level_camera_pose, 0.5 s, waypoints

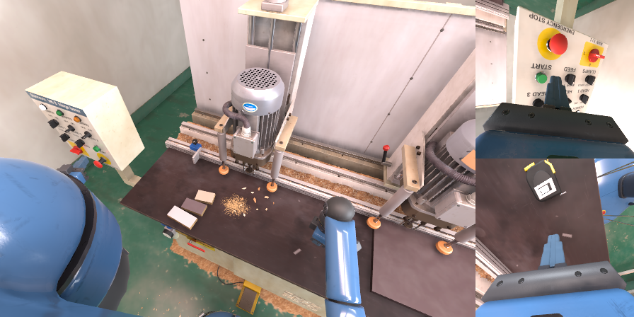R 278 774 295, 0 100 0, -60 0 -80, 0. L -608 669 574, -3 20 98, -100 0 -3, 0. Base. Head 24 49. Camera 1714, 0 75 66, 100 0 0
R569694324500600500440500420000 L348667393497520598400500497000 B500500500 E500500

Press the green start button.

L352667403497520598400499497000 E499500
